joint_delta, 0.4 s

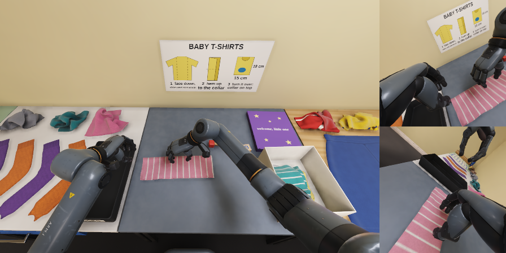R joints 30 13 -30 64 -118 69 108, 511 45 87, 0 1 -100, -2 100 1, 50, tips 17 14 123, 27 80 125, 6 80 125, -16 80 121. L joints -20 29 -10 136 19 -59 28, 462 228 212, 17 -26 -95, -98 0 -18, 24, tips 17 -27 123, 25 -67 125, 6 -67 124, -14 -67 121. Torso joints 776. Base. Head 0 49. Camera 129 0 748, 66 0 -75, 0 -100 0

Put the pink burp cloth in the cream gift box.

R520480469419532449457504t500498500i500501500m500502499r500501500 L500500501501501499500501t500500500i500499499m500500500r500500500 B500500500 E500500
